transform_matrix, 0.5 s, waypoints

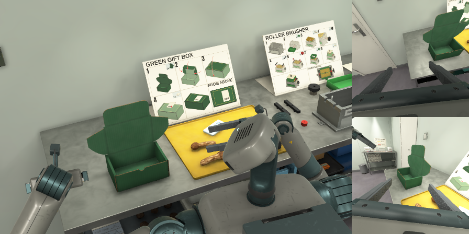R 543 -40 1014, 34 90 -26, 92 -37 -10, 128. L 376 495 1101, 76 5 -64, 4 -100 -3, 128. Base. Camera -633 371 1947, 81 -19 -56, -26 -96 -5
right matrix: 0.188 0.922 0.338 0.543 0.208 -0.373 0.904 -0.040 0.960 -0.100 -0.262 1.014; gripper: 0.128
left matrix: 0.644 0.041 0.764 0.376 0.002 -0.999 0.052 0.495 0.765 -0.032 -0.643 1.101; gripper: 0.128
base: 0.000 0.000 0.000

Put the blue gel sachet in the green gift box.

right matrix: 0.510 0.767 0.388 0.649 0.470 -0.627 0.622 -0.168 0.720 -0.135 -0.680 0.985
left matrix: 0.643 0.042 0.765 0.376 0.002 -0.999 0.053 0.494 0.766 -0.033 -0.642 1.101
base: 0.000 0.000 0.001
